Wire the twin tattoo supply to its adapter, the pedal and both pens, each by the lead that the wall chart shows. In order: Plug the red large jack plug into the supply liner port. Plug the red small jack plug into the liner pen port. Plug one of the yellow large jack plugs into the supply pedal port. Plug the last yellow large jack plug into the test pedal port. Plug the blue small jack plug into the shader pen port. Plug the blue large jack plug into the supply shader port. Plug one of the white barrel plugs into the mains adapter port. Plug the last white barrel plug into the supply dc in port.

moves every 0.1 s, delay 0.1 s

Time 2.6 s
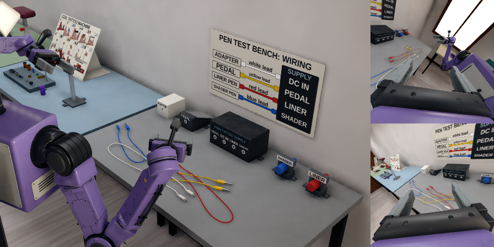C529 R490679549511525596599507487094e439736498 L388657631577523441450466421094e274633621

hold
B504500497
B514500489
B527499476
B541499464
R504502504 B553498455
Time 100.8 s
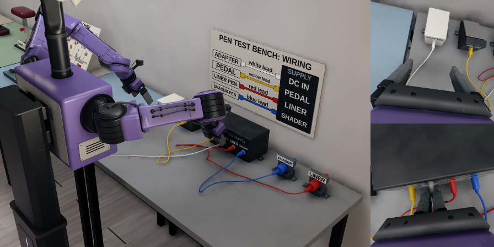C529 R537742646536587533568500426010e518653555 L453720702537586534568500426094e365625694

R499500499
hold
hold
hold
hold
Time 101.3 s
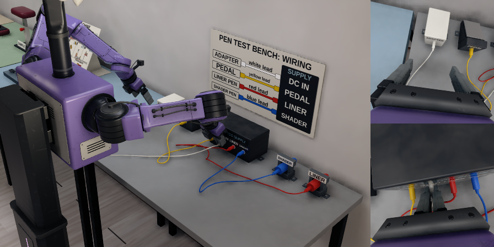C529 R537742646537586535568500426010e518653554 L453721703537586534568500426094e365625694

hold
hold
hold
R498500499
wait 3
R499500499500500500510
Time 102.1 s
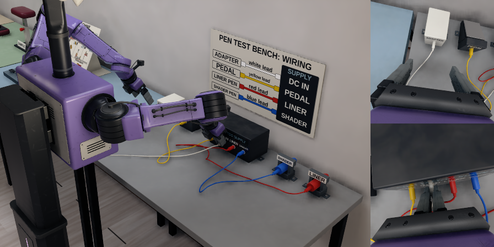C529 R537742646538586535568500426010e518653553 L454721703537586534568500426094e365625694

R499499499500500500509
R496493496
R493484493
R484470485
R475457477499500500540
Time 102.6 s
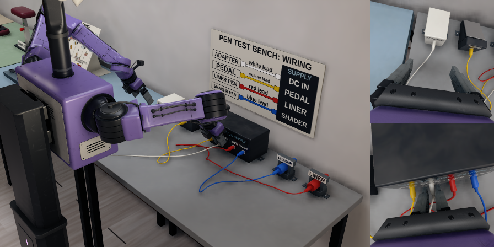C529 R535740644538586535568500426019e518651551 L453721703537586534568500426094e365625694

R465451468499500500540
R460452463499500500540
R463461466500500500538
R470472473
R482483483
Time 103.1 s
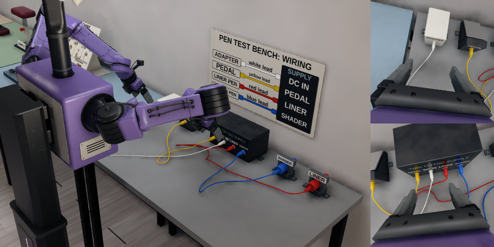C529 R523724633538586535568500426094e518640539 L453721703537586534568500426094e365625694

R490492491499500501500
R496497496
hold
hold
hold
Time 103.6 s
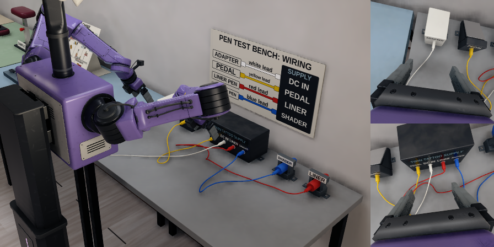C529 R520721630537586535568500426094e518639537 L453721703537586534568500426094e365625694

hold
hold
hold
hold
hold
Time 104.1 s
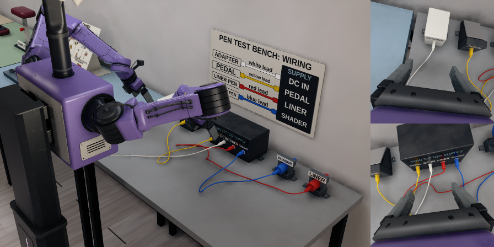C529 R520721630537586534568500426094e518639537 L453721703537586534568500426094e365625694

hold
hold
hold
hold
hold
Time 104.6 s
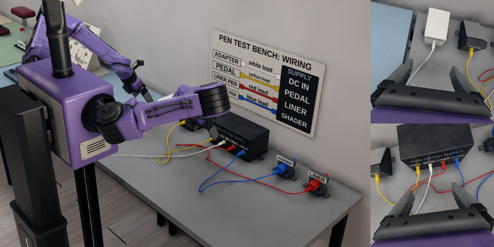C529 R520721630537586534568500426094e518639537 L453721703537586534568500426094e365625694

done
